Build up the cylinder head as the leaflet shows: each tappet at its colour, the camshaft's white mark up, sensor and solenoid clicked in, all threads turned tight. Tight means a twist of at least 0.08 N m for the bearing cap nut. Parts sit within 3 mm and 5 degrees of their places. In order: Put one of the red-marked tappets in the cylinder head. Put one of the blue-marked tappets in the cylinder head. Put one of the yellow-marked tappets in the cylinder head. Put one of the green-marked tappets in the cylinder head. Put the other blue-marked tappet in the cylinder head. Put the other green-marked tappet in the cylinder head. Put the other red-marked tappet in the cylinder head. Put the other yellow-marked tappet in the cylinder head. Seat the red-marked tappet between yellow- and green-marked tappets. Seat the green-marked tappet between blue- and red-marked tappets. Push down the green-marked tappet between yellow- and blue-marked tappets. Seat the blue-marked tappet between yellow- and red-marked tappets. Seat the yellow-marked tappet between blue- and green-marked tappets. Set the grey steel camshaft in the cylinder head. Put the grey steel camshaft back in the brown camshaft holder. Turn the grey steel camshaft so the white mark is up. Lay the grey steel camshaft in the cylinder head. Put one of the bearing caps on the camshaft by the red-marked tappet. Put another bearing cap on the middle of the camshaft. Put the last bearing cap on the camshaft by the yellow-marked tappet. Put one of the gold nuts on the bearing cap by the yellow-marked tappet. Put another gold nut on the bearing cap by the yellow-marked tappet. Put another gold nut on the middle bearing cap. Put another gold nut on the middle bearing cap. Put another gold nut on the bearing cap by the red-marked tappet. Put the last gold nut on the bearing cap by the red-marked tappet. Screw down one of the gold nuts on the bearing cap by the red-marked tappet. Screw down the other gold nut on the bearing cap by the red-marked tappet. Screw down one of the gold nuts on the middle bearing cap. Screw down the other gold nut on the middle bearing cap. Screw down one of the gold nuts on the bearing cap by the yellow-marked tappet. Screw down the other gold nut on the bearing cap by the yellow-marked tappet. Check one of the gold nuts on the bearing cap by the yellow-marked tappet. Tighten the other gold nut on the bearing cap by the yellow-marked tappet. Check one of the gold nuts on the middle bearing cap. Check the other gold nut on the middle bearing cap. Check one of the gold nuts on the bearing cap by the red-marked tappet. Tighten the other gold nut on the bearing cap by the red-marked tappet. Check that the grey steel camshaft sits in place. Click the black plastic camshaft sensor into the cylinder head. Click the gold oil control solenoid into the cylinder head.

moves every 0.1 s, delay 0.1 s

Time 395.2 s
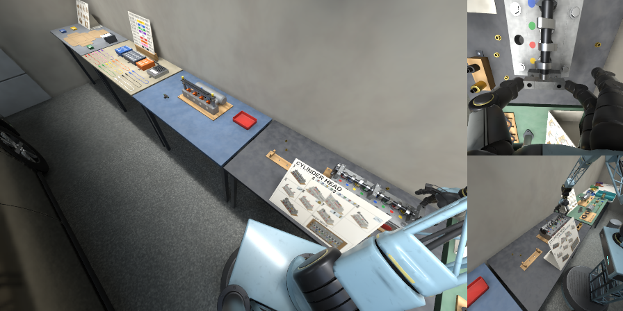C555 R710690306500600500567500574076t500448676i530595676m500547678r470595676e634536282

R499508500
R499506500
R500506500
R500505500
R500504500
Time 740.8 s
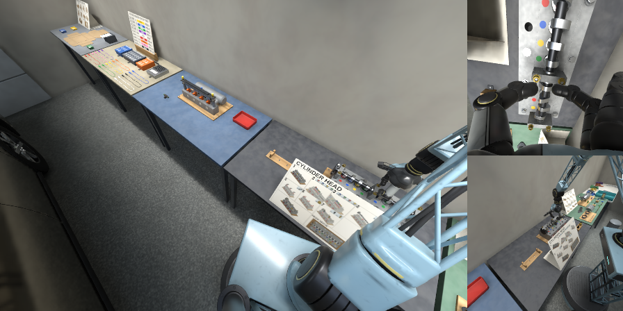C555 R675687333500600500554500584024t500475658i530623658m500522660r470625657e613527295

R510504511500472500500i500502498
R509504510500476500500
R508503508500480500500
R507504508500485500500
R505507506500489500500
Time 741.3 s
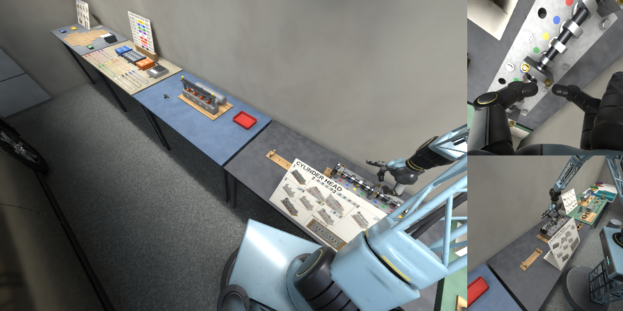C555 R680689339500600500510500599024t500475658i530623659m500522660r470625657e620531294

R503509504
R501510501
R500509500
R500507500
R500505500
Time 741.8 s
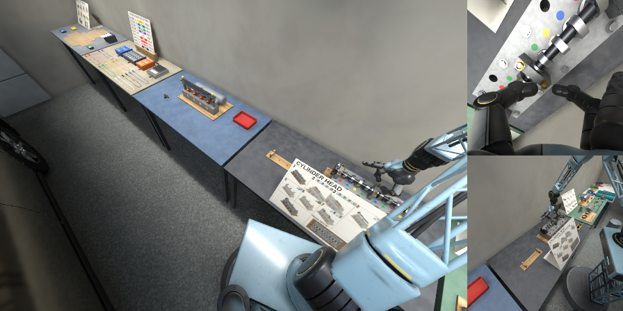C555 R681694340500600500503500600024t500475658i530623659m500522660r470625657e624534295

hold
R500501500
hold
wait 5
R500500499500506500500
R500500499500513500500
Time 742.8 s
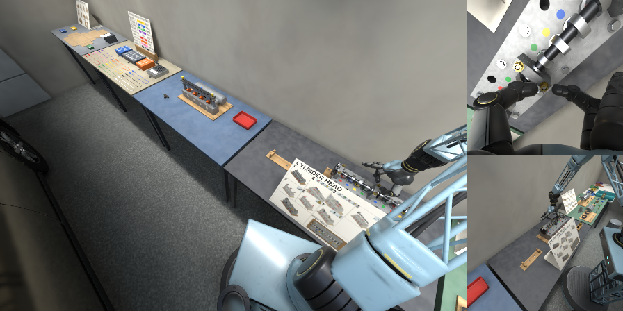C555 R681695340500600500503500600024t500475658i530623659m500522660r470625657e625535296

R499500500500517500500
R499500501500517500500
R500500500500516500500
R500500500500516500500
R500500500500516500500
